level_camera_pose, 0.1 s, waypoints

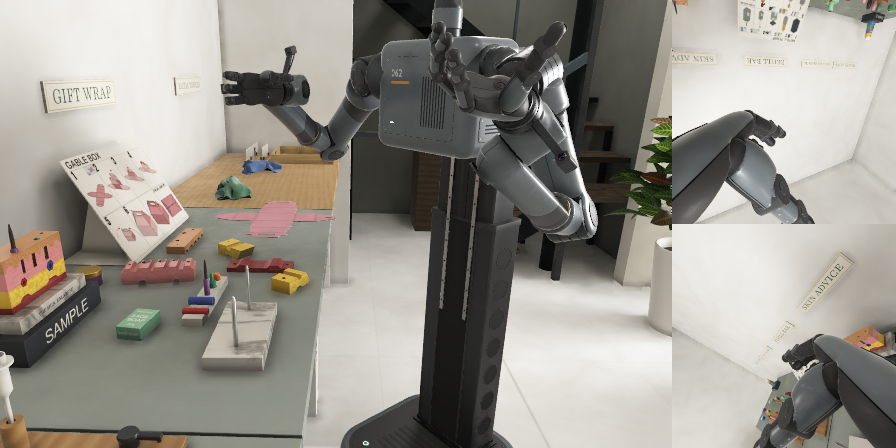R -153 17 988, 27 -9 -96, -96 6 -28, 96, tips 17 -13 122, 29 106 123, 6 107 125, -18 107 121. L 179 -31 552, -5 -73 -68, 98 -17 11, 96, tips 17 13 122, 29 -106 123, 6 -107 125, -18 -107 121. Base. Camera 471, 0 30 95, 100 -1 0
R462504497527491404404506472096t500500500i500500500m500500500r500500500 L545492388495427432598483511096t500500500i500500500m500500500r500500500 B500500500

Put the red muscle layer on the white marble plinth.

L533532385487489401598487488096
